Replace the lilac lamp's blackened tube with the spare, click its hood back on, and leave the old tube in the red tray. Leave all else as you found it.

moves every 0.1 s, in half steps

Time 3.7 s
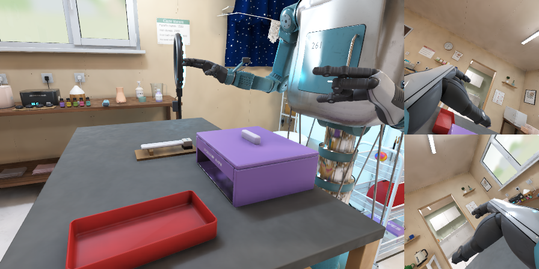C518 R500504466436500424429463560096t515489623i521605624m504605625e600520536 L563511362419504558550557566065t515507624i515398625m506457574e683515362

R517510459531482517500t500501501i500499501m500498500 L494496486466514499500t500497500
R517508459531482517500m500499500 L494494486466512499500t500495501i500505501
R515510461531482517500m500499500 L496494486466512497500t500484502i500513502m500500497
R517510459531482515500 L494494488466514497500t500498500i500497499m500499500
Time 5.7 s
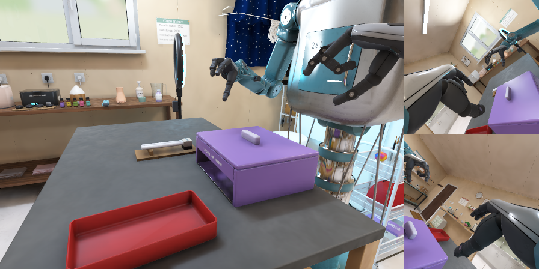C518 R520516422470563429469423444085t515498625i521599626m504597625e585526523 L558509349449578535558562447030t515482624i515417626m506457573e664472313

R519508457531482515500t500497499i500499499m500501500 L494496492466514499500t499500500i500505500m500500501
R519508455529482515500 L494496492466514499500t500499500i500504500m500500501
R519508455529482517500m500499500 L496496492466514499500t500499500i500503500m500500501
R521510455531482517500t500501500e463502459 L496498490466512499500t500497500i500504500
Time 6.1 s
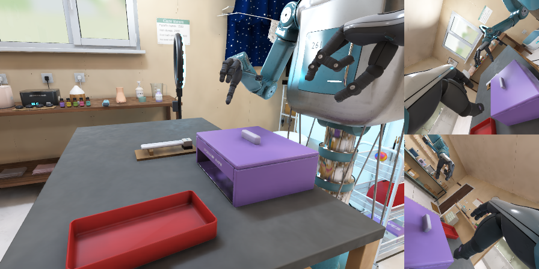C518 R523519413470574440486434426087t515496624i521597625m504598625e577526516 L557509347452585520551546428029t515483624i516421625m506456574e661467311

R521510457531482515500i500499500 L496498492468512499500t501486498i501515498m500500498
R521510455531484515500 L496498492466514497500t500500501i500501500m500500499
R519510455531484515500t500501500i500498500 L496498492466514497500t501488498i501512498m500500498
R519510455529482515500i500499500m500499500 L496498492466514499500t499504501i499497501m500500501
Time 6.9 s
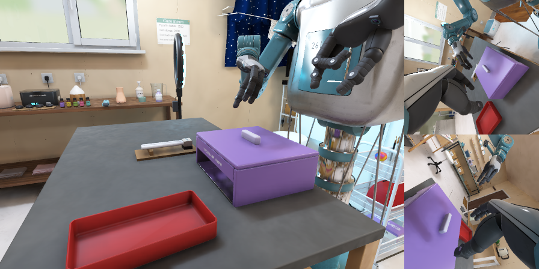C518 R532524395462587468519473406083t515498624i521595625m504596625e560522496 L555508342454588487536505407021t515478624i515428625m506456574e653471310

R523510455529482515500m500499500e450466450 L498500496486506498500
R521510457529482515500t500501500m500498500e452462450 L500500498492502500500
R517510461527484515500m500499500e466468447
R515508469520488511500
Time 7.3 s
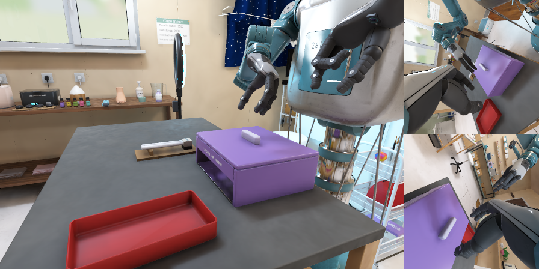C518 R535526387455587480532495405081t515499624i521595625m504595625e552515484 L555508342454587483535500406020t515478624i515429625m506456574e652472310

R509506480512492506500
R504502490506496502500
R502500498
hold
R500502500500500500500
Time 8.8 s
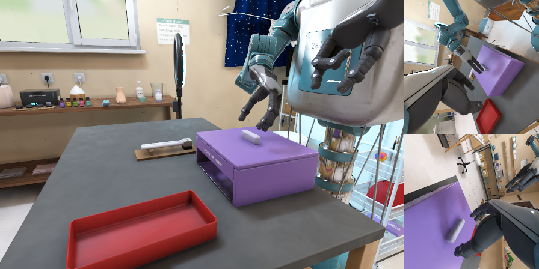C518 R536536386454587483535500406081t515499624i521595625m504595625e553516482 L555508342454587483535500406020t515478624i515429625m506456574e652472310

R500550502
R500534500t500505500i500493500m500495500
R500522500
R500510500t500505500i500494500m500495500
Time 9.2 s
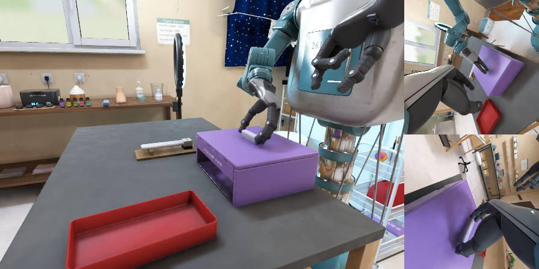C518 R536542386454587483535500406072t515503624i521589625m504590625e555518484 L555508342454587483535500406020t515478624i515429625m506456574e652472310

Rt500505500i500493500m500495500
Rt500505500i500499500m500495500
Rm499500500
Rt500505500i500495501m500498500
Rt501517499i500485500m500494499
Rt502529496i500477498m501489498
Rt502533495i500475497m500487498
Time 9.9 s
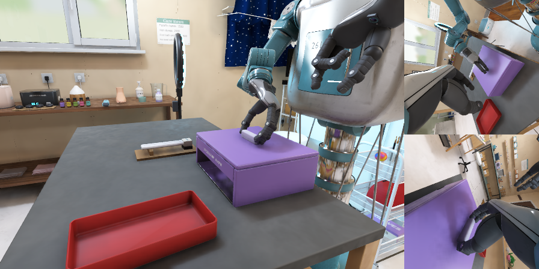C518 R536543386454587483535500406064t515508624i521587625m504587625e555518484 L555508342454587483535500406020t515478624i515429625m506456574e652472310

Rt502534494i500475497m500487498
R500498500
R502478498
R502454494i499475497
R504430492
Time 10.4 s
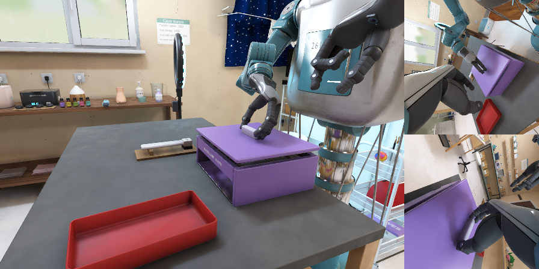C518 R536537385454587483535500406064t516508625i521587625m504587625e554517483 L555508342454587483535500406020t515478624i515429625m506456574e652472310

R506434498
R502462498
R498486498
hold
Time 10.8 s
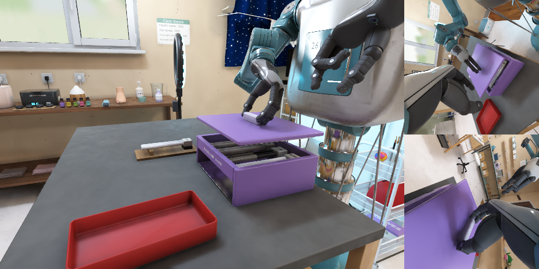C518 R536530385454587483535500406064t516508625i521587625m504587625e551514481 L555508342454587483535500406020t515478624i515429625m506456574e652472310

hold
hold
R488494504
R472488511 L500502502
R447480520 L498506512
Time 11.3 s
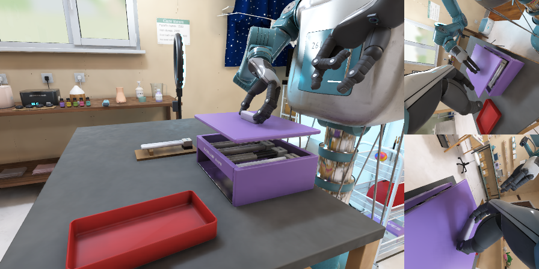C518 R534529386454587483535500406064t516508625i521587625m504587625e550513481 L555508342454587483535500406020t515478624i515429625m506456574e652472310

R429474526 L499514524
R413466531 L498526546
R409464533e455460524 L496540568
R407464533 L495548582
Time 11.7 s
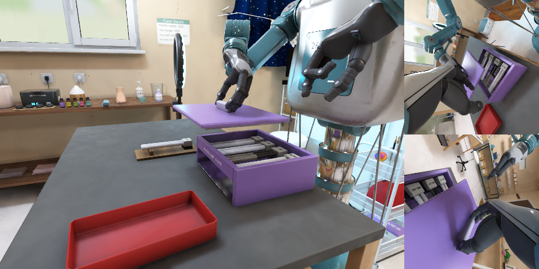C518 R517523392455587483535500406064t516508625i521587625m504587625e542507486 L555513351454587483535500406020t515478624i515429625m506456574e649477311

R405464535 L493550588
R405464533 L495552590
R407464533 L495552590500502500500
R407464533 L495552590
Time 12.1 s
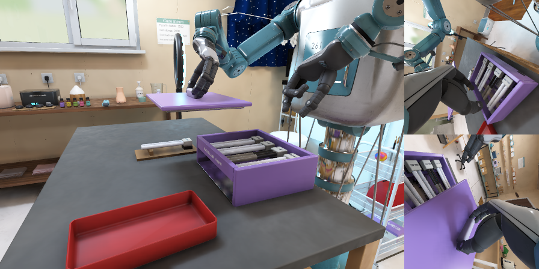C518 R497516399455587483535500406064t516508625i521587625m504587625e535498489 L553524369454587483535500406020t515478624i515429625m506456574e641491316

R407464535 L495552588
R407464535 L495550584
R407464533502502500500 L495546578
R407464533 L496534558
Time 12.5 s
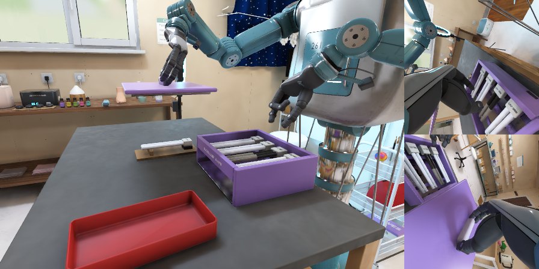C518 R477509406455588484535500406064t516508625i521586625m504587625e529488487 L552535387454587483534500406020t515478624i515429625m506456574e633506327

R409464533 L499522536
R411464531 L501510516
R419468529 L500504506
R439476522
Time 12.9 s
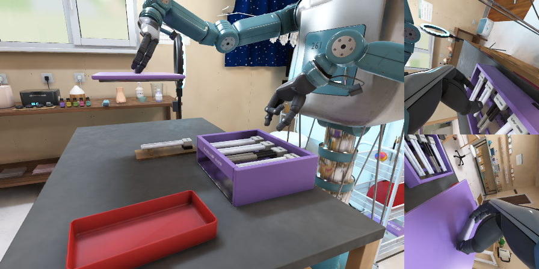C518 R458501412455588484535500406064t516508625i521586625m503587625e525474481 L552538392454587483534500406020t515478624i515429625m506456574e632510331

R460486515
R480492507
hold
hold
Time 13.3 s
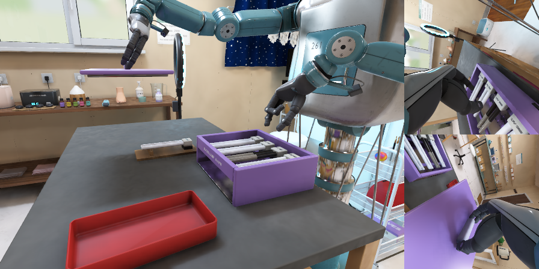C518 R453499414455588484534500406064t516508625i521586625m504587625e525466477 L552538392454587483534500406020t515478624i515429625m506456574e632510331

hold
hold
L504510494e506492492
L508522486
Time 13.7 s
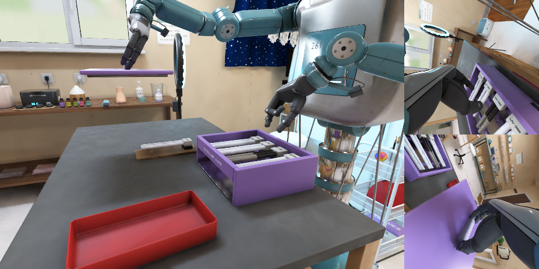C518 R453500414455588484534501406064t516508625i521586625m504587625e525466477 L552539391454587483534500406020t515478624i515429625m506456574e632509330

L511538476
L511546474
L509548478
L506542488
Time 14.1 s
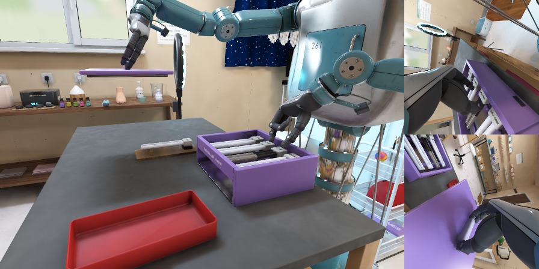C518 R453500414455588484534501406064t516508625i521586625m504587625e525466477 L554548387454587483534500406020t515478624i515429625m506456574e638508328

L502530496
L500518500t500498500i500502500
L500512502t500496500i500504500
L500508500t500499500i500504500
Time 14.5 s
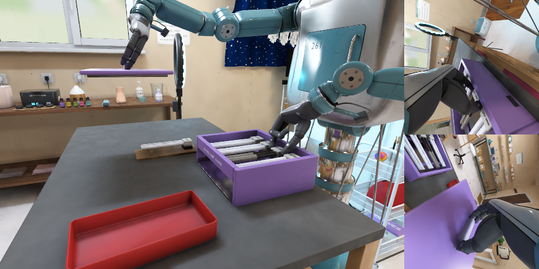C518 R453500414455588484534501406064t516508625i521586625m504587625e525466477 L554552387454587483534500406018t515477624i515431625m506456574e640509329

L500504500t500501500i500504500
L500504500i500504500
Lt500498500i500502500
Lt501492499i501506499m500500499
Lt501487497i501510497m500500497
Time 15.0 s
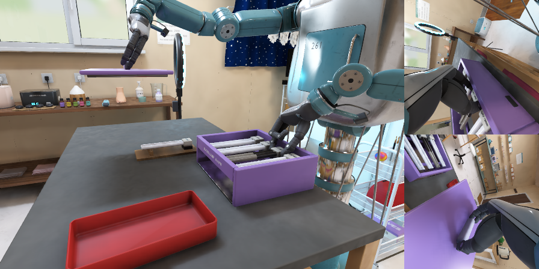C518 R453500414455588484534501406064t516508625i521586625m504587625e525466477 L554553387454587483534500406017t515477624i515433626m506456574e640509329

Lt501486497i501512496
Lt501486497i501513496m500500497
L500496500m500500497
L500492500m500500497
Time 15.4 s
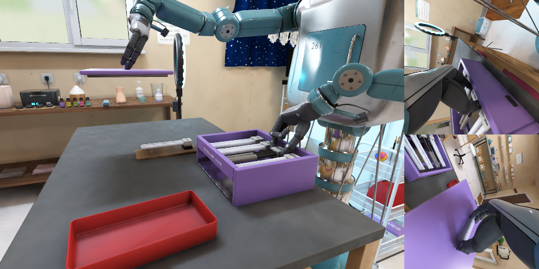C518 R453500414455588484534501406064t516508625i521586625m504587625e525466477 L554553386454587483534500406015t515476624i515434625m506456570e640509329

L500480500m500500497
L502464500e492486488
L498446498m500500497
L488434492
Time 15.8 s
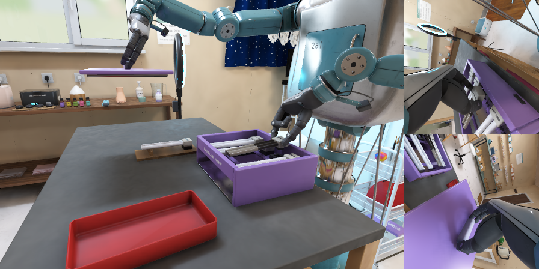C518 R453500414455588484534501406064t516508625i521586625m504587625e525466477 L554544386454587483534500406015t515476624i515434625m506456566e638507327

L471440477500498500500
L453462460m500500497
L434482444500496500500
L424494437500496500500e460480491
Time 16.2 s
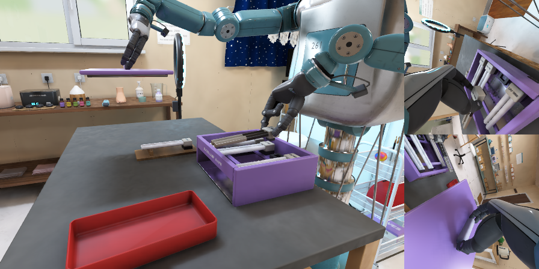C518 R453500414455588484534501406064t516508625i521586625m504587625e525466477 L543537377455587482536500407015t515476624i515434625m506456563e632503325

L420500433500496500500m500499499
L420502433500496500500
L420502433500496502500
L420502433500496502500
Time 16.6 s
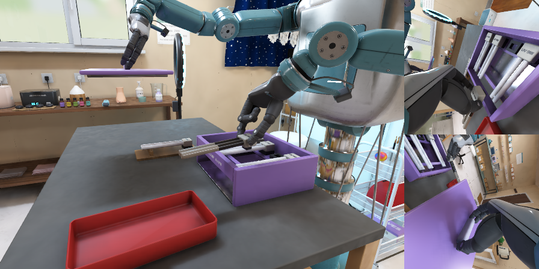C518 R453500414455588484534501406064t516508625i521586625m504587625e525466477 L526537362455587481539500408016t515476624i515434625m506455563e622500325

L420508433500494500500
L422514435
L424524437498496502500
L424532437498496502500
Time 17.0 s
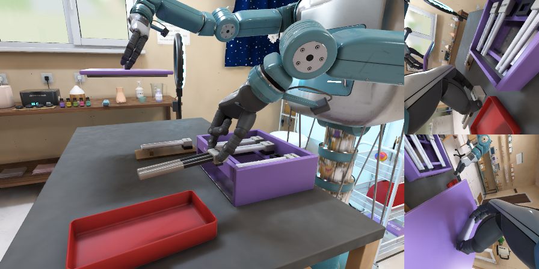C518 R453500414455588484534501406064t516508625i521586625m504587625e525466477 L509541349456587480541500409016t515476624i515434625m506455563e610499329

L426538436498494500500
R500498500500498498500 L430538438
L442532450500496502500
R502498500500500500500 L461524465
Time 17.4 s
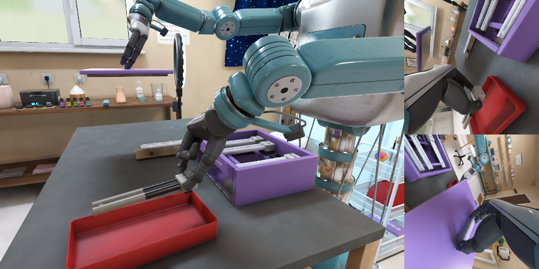C518 R453499414455588484535500406064t516508625i521586625m504587625e525465476 L496548337456587480543501410016t515476624i515434625m506455563e595495338

L479514481498498500500
L492506492
L498502498
hold
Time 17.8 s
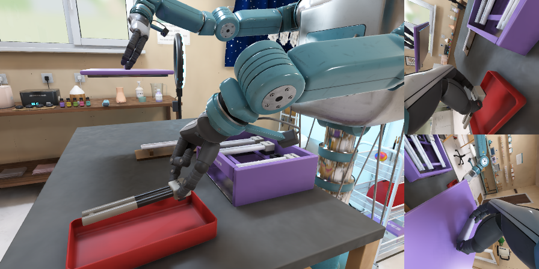C518 R453500414455588484535501406064t516508625i521586625m504587625e525466477 L494549336456587479544500410016t515476624i515434625m506455563e590492341

hold
L502516500
L502534500
L502550500
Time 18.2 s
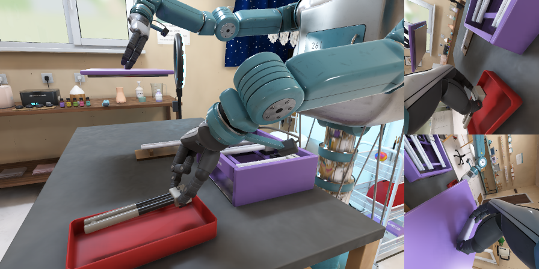C518 R453500414455588484535501406064t516508625i521586625m504587625e525466477 L494554336456587479544500410016t515476624i515434625m506455563e589493343

L502556498
L502546498t500487497
L502530502t500490498i502509498e457468539
L502516504t500497499i501503499e479482521
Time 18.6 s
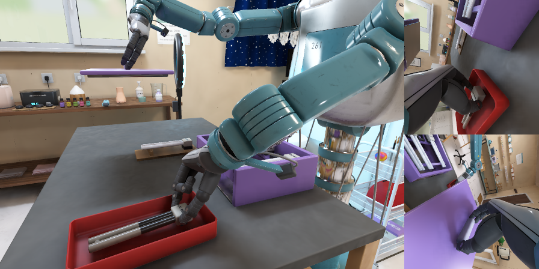C518 R453500414455588484535501406064t516508625i521586625m504587625e525466477 L495563336456587479544500410016t515476624i515434625m506455563e581489351

L502508502t500501500i500499500e500502504
R500498500
L502502498t501502500i500498500
Lt501502500i500498500
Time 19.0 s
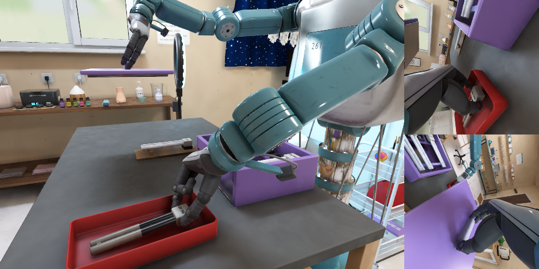C518 R453500414455588484534501406064t516508625i521586625m503587625e525466476 L495563336456587479544500410019t515478624i515431625m506455563e581489351

Lt501504500i500496500
Li500496500m500500502
Lt500502500i500496500m500501506
Lm500502507
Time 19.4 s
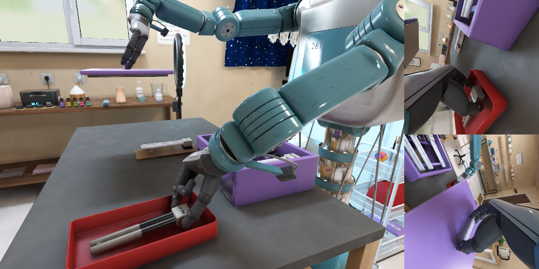C518 R453500414455588484535501406064t516508625i521586625m504587625e525466476 L495563336456587479544500410024t515481624i515427625m506456566e581489351

L498494498m500501507e510508492
L498484500m500500506e523518481
L498470508
L499458516
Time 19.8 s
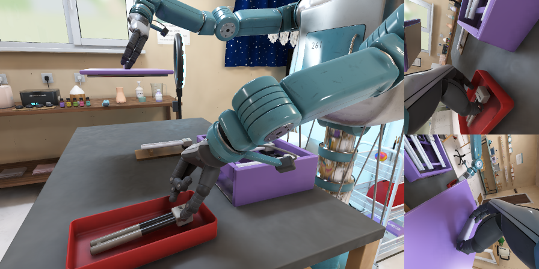C518 R453500414455588484535501406064t516508625i521586625m504587625e525465476 L495559336456587478544500410024t515481624i515426625m506457573e585493347

L501460540m500500501
L498466570500502498500m500500501
L497474594502504498500
L496480606
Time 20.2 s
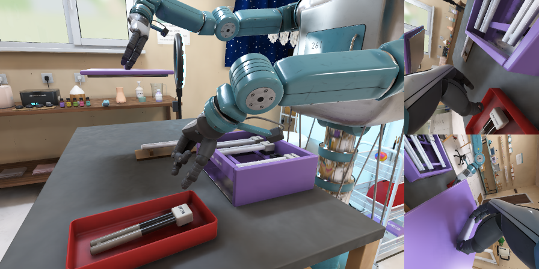C518 R453500414455588484535500406064t516508625i521586625m504587625e525465476 L494552352457588479543500410024t515481624i515426625m506457574e592497343

L498488610502504500500
L496488610502504498500
L496488610502504498500
L496488610502504498500
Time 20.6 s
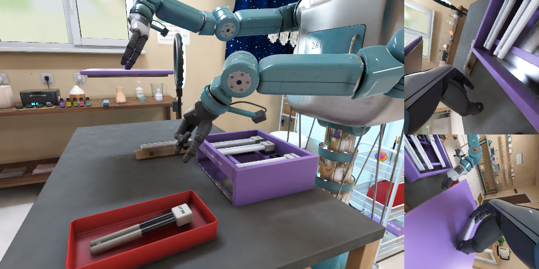C518 R453500414455588484535501406064t516508625i521586625m504587625e525465476 L493550375457588481540500409024t515481624i515426625m506457574e591500348

L496488610502504498500
L496488610500504498500
L496488610500504500500
L496488610502504500500
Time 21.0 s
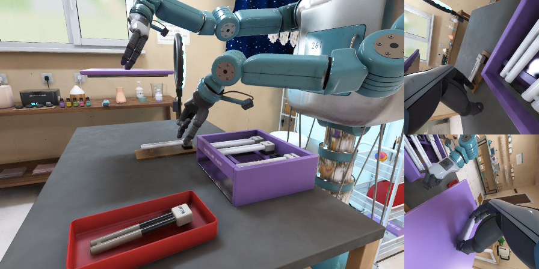C518 R453500414455588484534501406064t516508625i521586625m504587625e525465476 L492547398458589482538500408024t515481624i515426625m506457574e586501357

L498492610502504498500
L498500608500504498500
L496508606500504498500e472486563
L495514602e468474555
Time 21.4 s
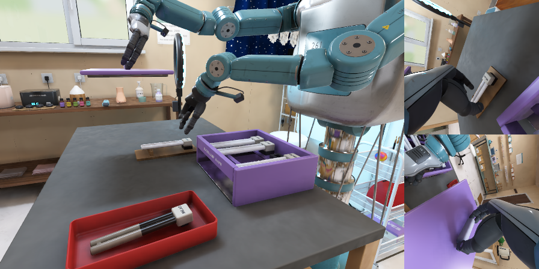C518 R453500414455588484535501406064t516508625i521586625m504587625e525466476 L491548421459590484536500407024t515481624i515426625m506457574e581500370

L497514580502502500500e473470543
L500510552502502500500e481476531
L501504526e488484514
L500502510e492490504
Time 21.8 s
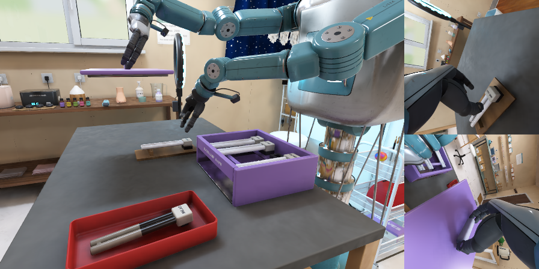C518 R453500414455588484535501406064t516508625i521586625m504587625e525465476 L491550431459590485535500406024t515481624i515426625m506457574e576495377

L498500502e494492498
Le496492496
hold
hold
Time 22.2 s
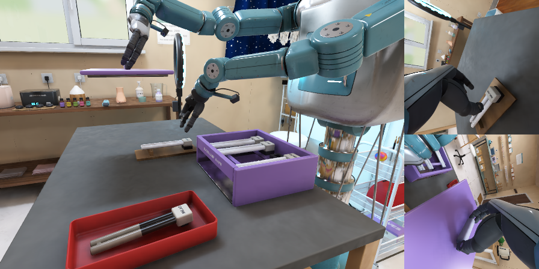C518 R453500414455588484535501406064t516508625i521586625m504587625e525465476 L490550431459590485535500406024t515481624i515426625m506457574e575493376

hold
hold
L504514500e498498500
L506528500e498498502
L506540500e498500508
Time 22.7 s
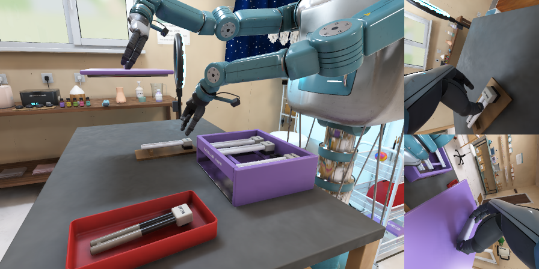C518 R453500414455588484534501406064t516508625i521586625m504587625e525465476 L491554431459590485535500406024t515481624i515426625m506457574e575493376

L504544502e498502514
L502534500
L500520500t500498500i500502500
L500512500t500495500i500504500
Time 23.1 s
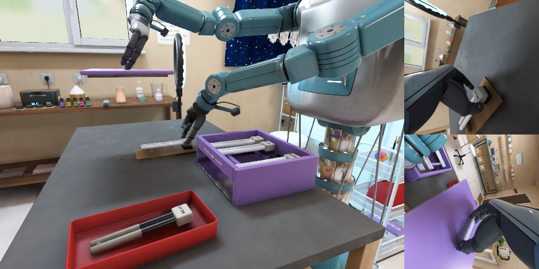C518 R453500414455588484535501406064t516508625i521586625m504587625e525466476 L492560431459590485535500406023t515480624i515427625m506457574e575494379

L500508500
Lt500496500i500504500
L500502500t500497500i500504500
Lt500497500i500504500
